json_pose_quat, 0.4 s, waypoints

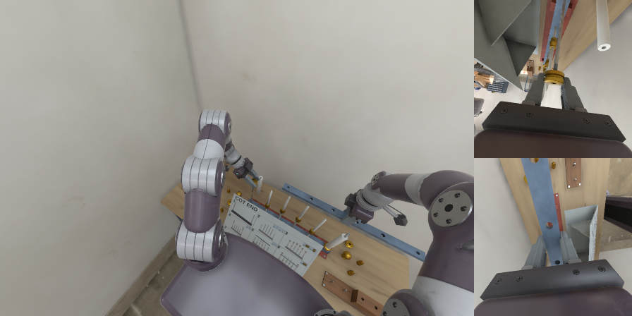R 433 -176 361, -1 0 -100, -100 1 1, 30. L 436 213 273, 6 -71 -70, 100 8 0, 35. Base. Camera 9 43 974, 55 36 -76, 55 -84 0
{"right": {"position": [0.433, -0.176, 0.361], "rotation": [0.003, 0.704, -0.710, -0.003], "gripper": 0.030}, "left": {"position": [0.436, 0.213, 0.273], "rotation": [0.286, 0.626, 0.676, -0.264], "gripper": 0.035}, "base": [0.000, 0.000, 0.000]}

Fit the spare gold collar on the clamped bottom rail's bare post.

{"right": {"position": [0.433, -0.175, 0.363], "rotation": [0.003, 0.704, -0.710, -0.004], "gripper": 0.000}, "left": {"position": [0.435, 0.214, 0.120], "rotation": [0.286, 0.626, 0.676, -0.263], "gripper": 0.025}}
